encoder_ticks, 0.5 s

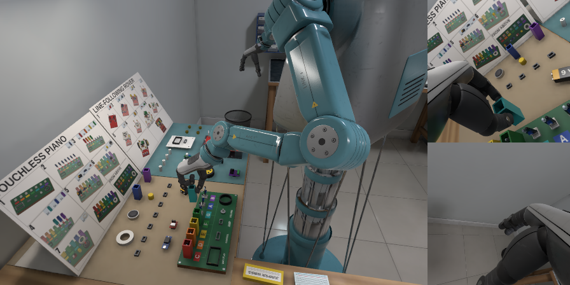R joints 64 36 -78 94 35 -68 64, 542 -165 256, 0 0 -100, 100 0 0, 96, tips 15 -12 123, 21 106 124, 4 106 125. L joints -52 20 17 125 -7 -53 61, 163 443 114, 0 1 -100, -67 -75 0, 6, tips 15 -32 124, 16 -63 125, 7 -44 64. Torso joints 495. Base. Camera -376 774 668, 67 -52 -53, -62 -78 -2
2771,2460,1165,3120,2444,1276,2771,96,15,-12,123,21,106,124,4,106,125,1460,2274,2247,3474,1971,1441,2743,6,15,-32,124,16,-63,125,7,-44,64,495,0,0,2048

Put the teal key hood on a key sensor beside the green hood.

2771,2460,1165,3119,2444,1276,2771,96,15,-12,123,21,106,124,4,106,125,1402,2291,2239,3477,1981,1523,2720,0,16,-41,122,17,-54,122,7,-45,63,495,0,0,2048
